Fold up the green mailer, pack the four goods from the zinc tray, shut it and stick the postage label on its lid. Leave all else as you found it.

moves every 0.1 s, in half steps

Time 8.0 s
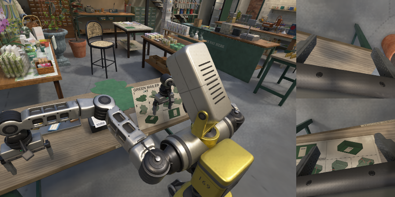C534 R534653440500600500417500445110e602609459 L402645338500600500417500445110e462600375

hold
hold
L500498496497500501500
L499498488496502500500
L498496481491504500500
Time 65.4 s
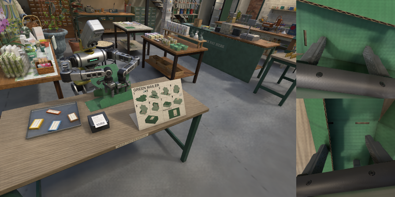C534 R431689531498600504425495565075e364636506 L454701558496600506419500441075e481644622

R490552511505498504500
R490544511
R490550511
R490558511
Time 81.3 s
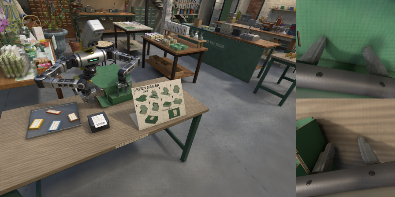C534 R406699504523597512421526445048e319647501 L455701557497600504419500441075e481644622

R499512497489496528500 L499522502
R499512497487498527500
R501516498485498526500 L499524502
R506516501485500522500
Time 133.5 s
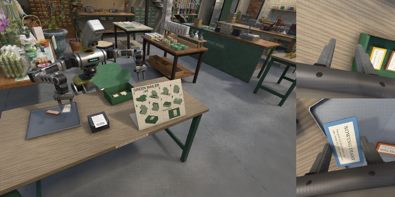C534 R375675465502600491403500477057e312637502 L499665562518595475419500441040e486630646

R590476591500488500500
R592488592503488499500
R594496592503488499500
R595502595500488500500e576488494
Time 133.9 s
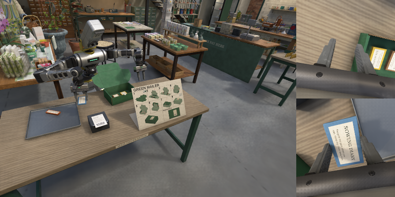C534 R395672484502600492405500468057e325636500 L499665562518595475419500441040e486630646

R595502595500488500500
R593500594501488498500
R593500594501488498500
R593500594500488500500
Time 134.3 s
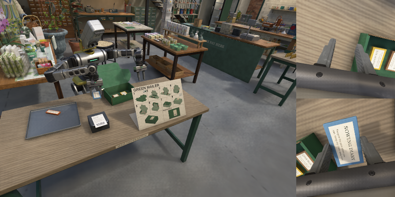C534 R415672505503600492408500460057e344634500 L499665562518595475419500441040e486630646

R594500592500488500500
R594500592501488498500
R593500594501488498500
R593500594501486498500
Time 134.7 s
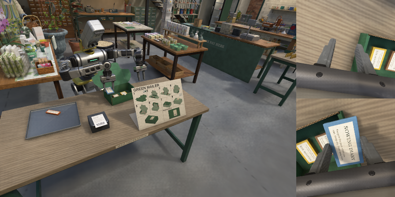C534 R436672525504600492412500452057e367632507 L499665562518595475419500441040e486630646

R594502592500486500500
R592502592500488500500
R590502591501488498500
R573522571499490497500
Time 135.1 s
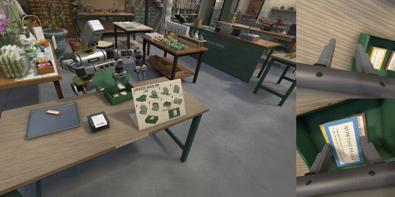C534 R456673545504600493417499444057e387631523 L499665562518595475419500441040e486630646

R543554540
R516578514
R504588502
R500576500
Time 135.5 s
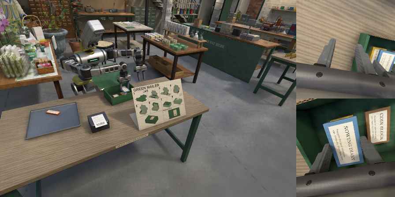C534 R462687551505600493419500442057e392638528 L499665562518595475419500441040e486630646

R498552499
R499528497
hold
R500502500
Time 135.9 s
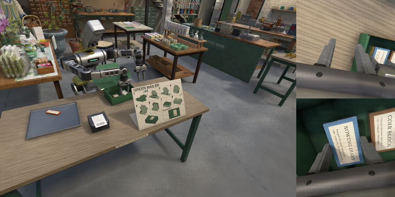C534 R461695551505600493419500442057e392642528 L499665562518595475419500441040e486630646

hold
hold
R500500500500500500514
hold
hold
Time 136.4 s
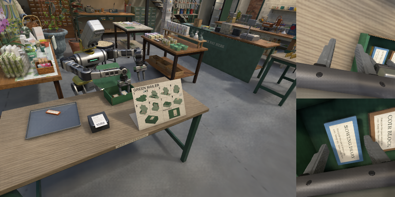C534 R461695551505600493419500442071e392642528 L499665562518595475419500441040e486630646

hold
R500476500
R500432500
R496404498500498500500
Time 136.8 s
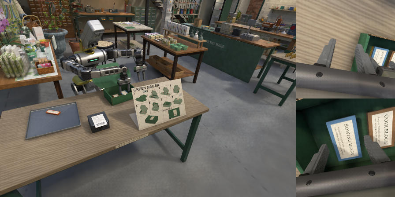C534 R461688551505600493419500442071e392638528 L499665562518595475419500441040e486630646

R489402495
R466426478500494500500
R431460454500486500500
R404488435502482501500
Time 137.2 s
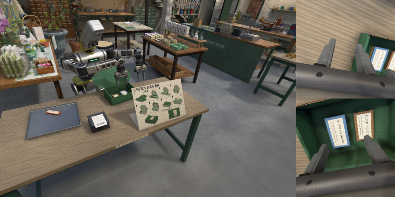C534 R454673546506600493422500437071e385631521 L499665563518595475419500441040e486630646

R393498428502482501500
R390500429501480503500
R389500430499480502500
R390502429499480502500
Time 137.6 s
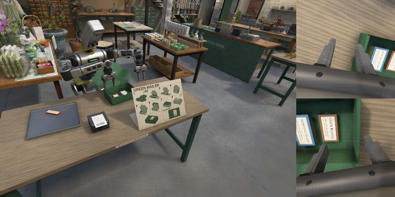C534 R430672531507600494432500427071e362633505 L499665562518595475419500441040e486630646

R390502429501480503500
R389500430501480503500
R389502430500480500500
R388504432500480500500
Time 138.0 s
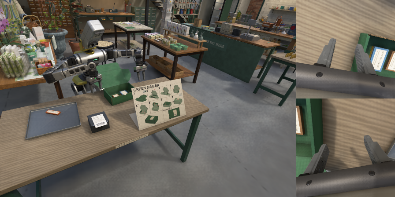C534 R407672516508600495443500418071e335636499 L499665562518595475419500441040e486630646

R387504434501480503500
R386504436501480503500
R386506438499480502500
R387508440500480500500
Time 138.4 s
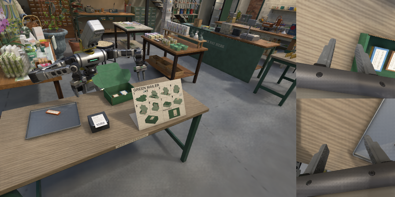C534 R382673502508600496456500410071e308638503 L499665562518595475419500441040e486630646

R387508440500480500500
R389512439499482502500
R395518442499482502500
R403530448500482500500
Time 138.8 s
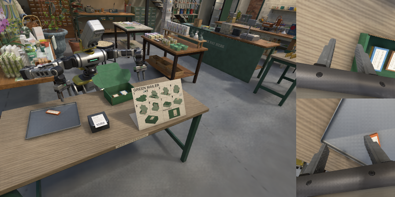C534 R358676489509600497469500405071e288639514 L499665562518595475419500441040e486630646

R411546454500484500500
R417554457499486502500
R421558456499486502500
R438546467500490500500
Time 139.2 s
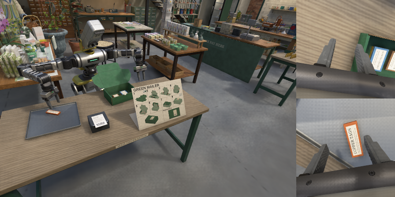C534 R340687479508600499480500402071e278638524 L499665562518595475419500441040e486630646

R470524484
hold
hold
hold
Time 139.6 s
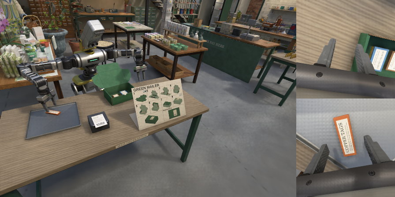C534 R336690477509600499482500402071e276638525 L499665562518595475419500441040e486630646

R500526500500498500487
R500550500
R498552499
R500536500
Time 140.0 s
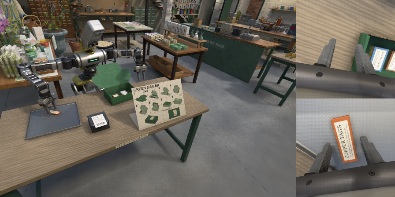C534 R336698477509600499483501401058e277638525 L499665562518595475419500441040e486630646

R500520500
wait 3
R500500500500500500460
R500500500500500500460
R500500500500500500460
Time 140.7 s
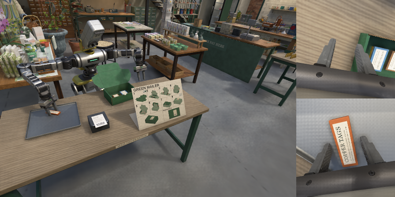C534 R336700477509600499483500401058e277638525 L499665562518595475419500441040e486630646

hold
hold
R500500500499500502467
hold
